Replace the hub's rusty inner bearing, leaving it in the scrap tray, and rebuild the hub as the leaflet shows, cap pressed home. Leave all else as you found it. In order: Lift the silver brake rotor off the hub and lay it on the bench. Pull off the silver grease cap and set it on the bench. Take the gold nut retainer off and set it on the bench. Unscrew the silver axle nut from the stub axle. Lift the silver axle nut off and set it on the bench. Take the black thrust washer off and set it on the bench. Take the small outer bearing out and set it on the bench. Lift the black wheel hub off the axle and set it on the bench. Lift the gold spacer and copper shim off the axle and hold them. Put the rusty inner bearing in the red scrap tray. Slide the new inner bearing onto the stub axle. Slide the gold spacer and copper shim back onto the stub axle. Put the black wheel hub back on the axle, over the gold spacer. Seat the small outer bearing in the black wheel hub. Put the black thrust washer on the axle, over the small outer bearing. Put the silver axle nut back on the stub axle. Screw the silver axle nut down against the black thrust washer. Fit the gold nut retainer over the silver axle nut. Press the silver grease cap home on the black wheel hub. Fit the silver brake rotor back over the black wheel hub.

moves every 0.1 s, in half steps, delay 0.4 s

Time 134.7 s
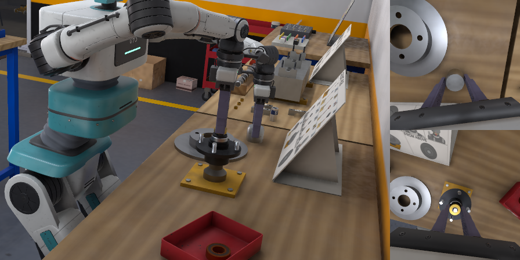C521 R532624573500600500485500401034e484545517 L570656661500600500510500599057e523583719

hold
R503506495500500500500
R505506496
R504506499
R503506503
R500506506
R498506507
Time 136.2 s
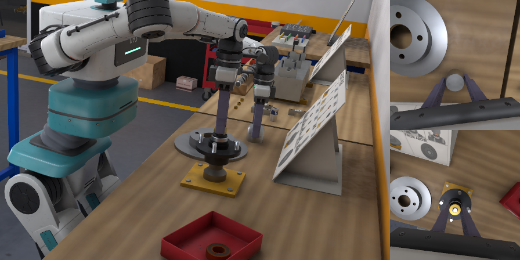C521 R532624573501600500485500401034e484545517 L570656661500600500510500599057e523583719

R499506496500500500518
hold
hold
hold
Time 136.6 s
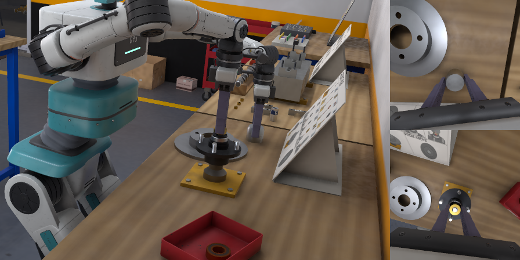C521 R532624573501600500485500401034e483544517 L570656661500600500510500599057e523583719

R500494500 L500496500
R500472500 L500486500
R498450494 L499470498500498500500
R488456464 L495442491500488500500
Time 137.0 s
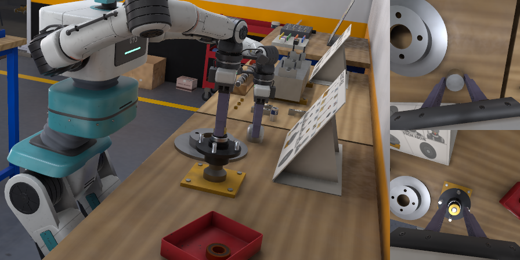C521 R532625572500600500485500401052e483544516 L570656661500600500510500599057e523583719

R476474428 L491416480500478500500
R469494407 L484408459501474502500
R467506401 L477416444501474502500e523468469
R467516401499500503500 L471428432500474500500e528466459
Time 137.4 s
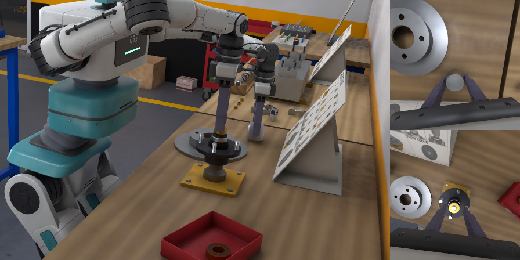C521 R532618571501600500485500401052e480541514 L570651661500600500508500600057e523581719

R467522403 L465438421500472500500e530470452
R468526405 L462448413501472502500
R468528405 L462454412499472503500
R468532405e437528456 L461460410498472501500
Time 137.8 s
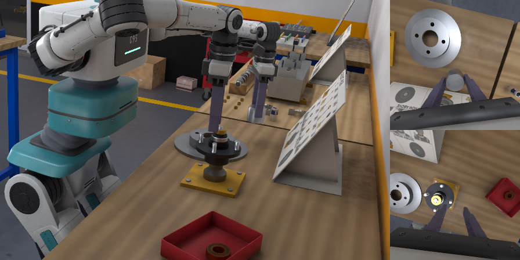C521 R526617554501600501485501401052e470543503 L567634653500600500491500600057e526576716

R470538411e441528463 L460466406500472500500
R475536424e452528472 L459472404500472500500
R480532441e464524480 L461478403498472501500
R490518470 L459480404498472501500
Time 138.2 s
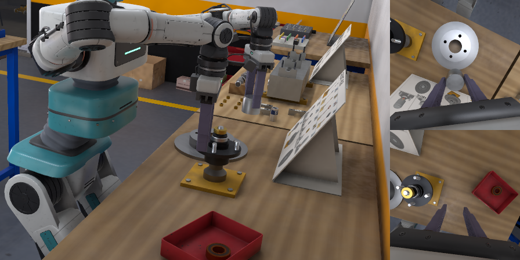C521 R518623530500600501485501401052e453551488 L558621632500600500468500595057e535569700

L459482404497472499500
R500500500 L459486404497474499500
L459490402498474501500
L458494400500472500500
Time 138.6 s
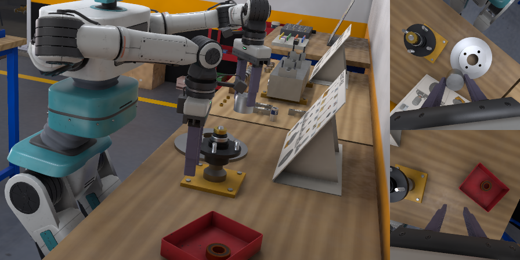C521 R513630515500600501485500401052e445556483 L549615611500600501449499586057e539563681

L459496404499472498500
L464498417497478499500
L472500436497482499500
L486502465
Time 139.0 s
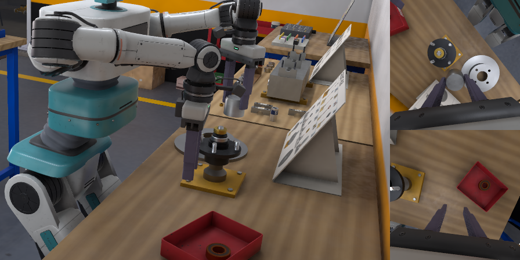C521 R513630515500600500485500401052e445556484 L540612590499600501432499573057e539560660

hold
L500500500498500501500
L501500502
L500504500
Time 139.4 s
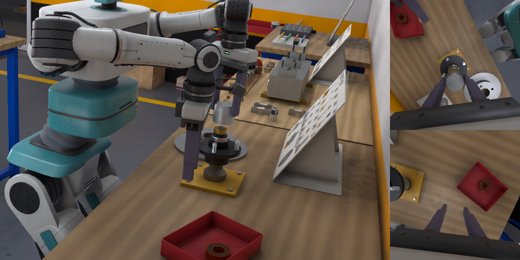C521 R513630515500600500485500401052e445556484 L533612574500600501421500562057e535558647

L500520500e501500504
L500538500e504510505
L500548500
L500552500
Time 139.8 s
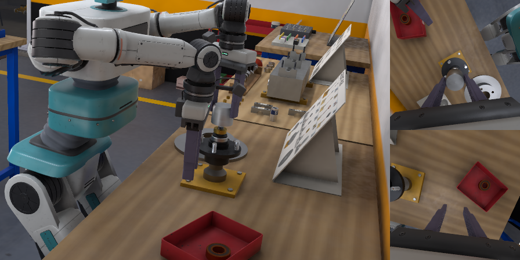C521 R513630515500600500485500401052e445556484 L533612573500600500421500561057e536559647

L500540500
L498528501
L498526501
L500534500
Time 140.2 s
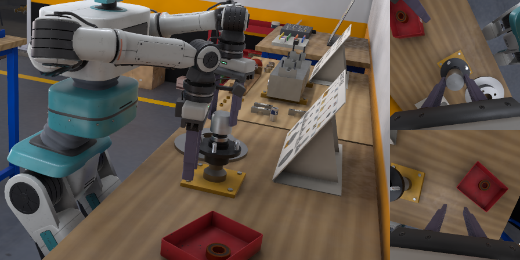C521 R513630515500600500485500401052e445556484 L533621573500600500421500562057e537562648

L500528500
hold
L503522501
hold
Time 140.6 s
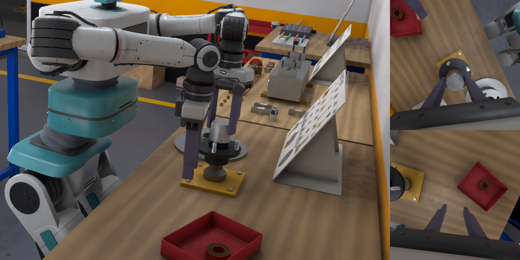C521 R513630515500600500485500401052e445556484 L532626573500600500421500562058e537564648

hold
L503514501
L503508501
L503500501
L503494501
L503492501
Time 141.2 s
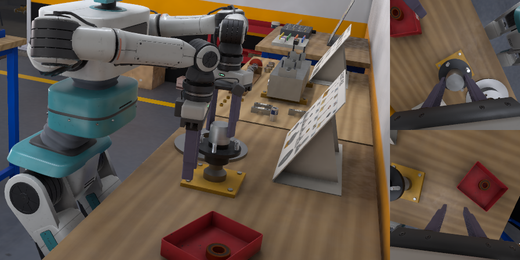C521 R513630515500600500485500401052e445556484 L532626573500600500421500562057e537564648

hold
hold
L501492502502500499521
hold
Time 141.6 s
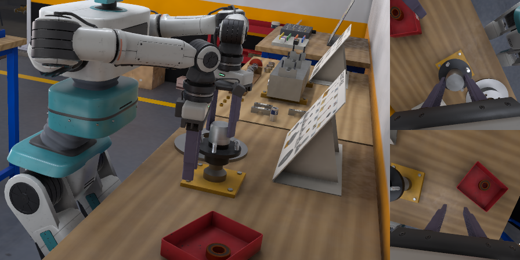C521 R513630515500600500485500401052e445556484 L532626573500600500421500562057e537564648

hold
hold
hold
hold
R502488512499496498540 L500482500
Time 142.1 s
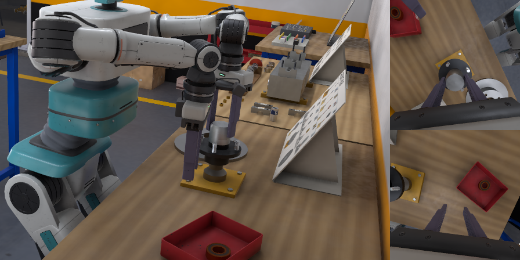C521 R513630515500600500485500401052e445556484 L533625573500600500421500562077e537564648

R506464532500484494540 L500448500
R510442554499474492540 L501440521496496501540
R512434572499468490540 L502462556492492507540
R516438585500466487540 L505488585487490511540
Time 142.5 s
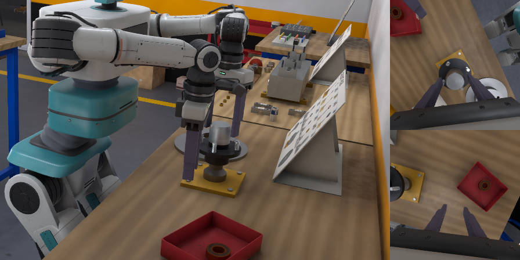C521 R513630515500600500486500401052e445556484 L533624573500600501421500562078e537563648

R517446594502466487530e525464525 L505506597487488511540
R516454598504464488500e531464530 L503514598486488509522
R515462601504464488500 L505520597487488511500
R516474604504464488500 L505524595487490511500
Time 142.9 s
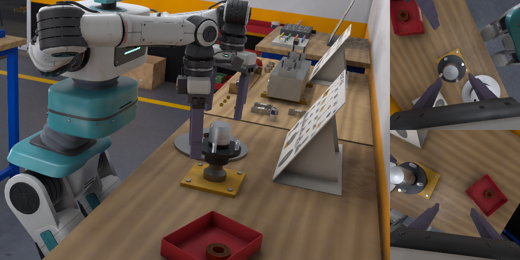C521 R516616531509600500509499400120e449550487 L533615584496600494418500558106e539561661

R517486608505464490500 L505528595487490511500
R516496611507466489500 L504532594486488509500
R516504611507466489500e551490538 L506534593486488509500
R515516607509464489500e551496540 L505536591488490508500
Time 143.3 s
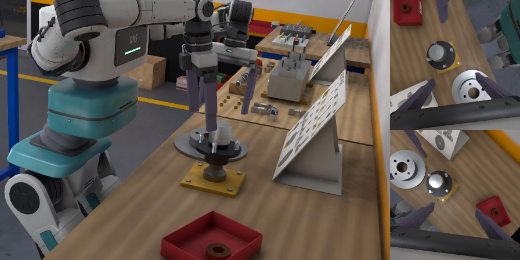C521 R519608553517598506536499407128e457543494 L534618605491598483414501550128e538568690

R515526607509464490500e553506539 L507538590485490507500
R514536603509464490500 L506544587485488507500
R514544599509466490500 L505548585485488507500
R513554595512466492500 L506548574487490506500
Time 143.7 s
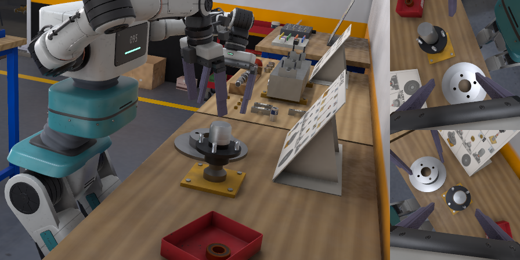C521 R523609577522596515559499419128e468541503 L535626625487595471410500543128e526577716

R512562591512464492500 L505544559489490506500
R511570583512464492500 L505532539493494504500
R509576577513466494500e544556532 L502514518
R507576565513468494500
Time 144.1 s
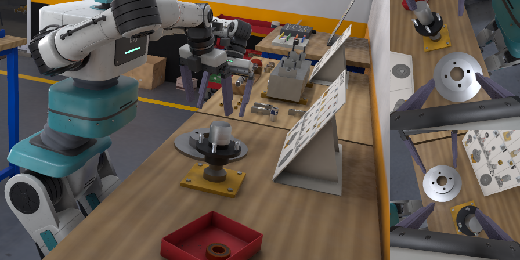C521 R525618599522594528578500438128e481546512 L537636643485590459406501535128e507580734

R506566551511474494500
R504546530507482496500
R502522512
hold
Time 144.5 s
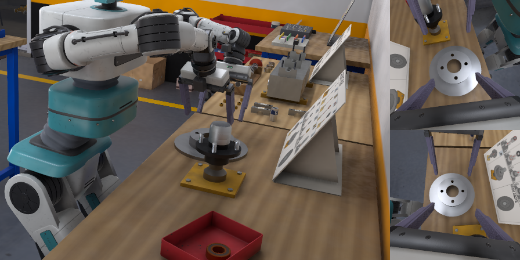C521 R527632615518590539591501458128e489555518 L537640648485588455405500532128e501580738

hold
hold
hold
hold
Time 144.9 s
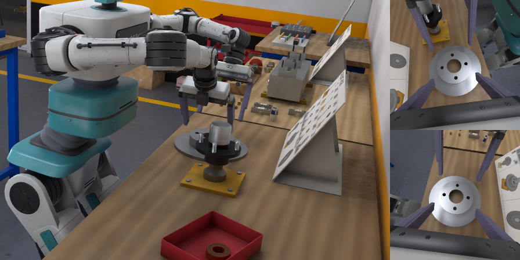C521 R527640621515588545595500468128e494563521 L537640648485588456405500532128e501580737

R502500499
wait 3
R501514504 L498514494
R503530509 L497530491
R504552513 L496552487
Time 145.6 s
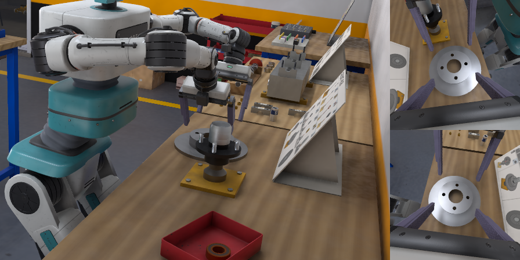C521 R528640620515588544595500468128e493563521 L537640648485588456405500532128e501580737

R505566515 L496566487
R504564511 L496564489
R503550509 L497550492
R504528511500502500500 L496528489
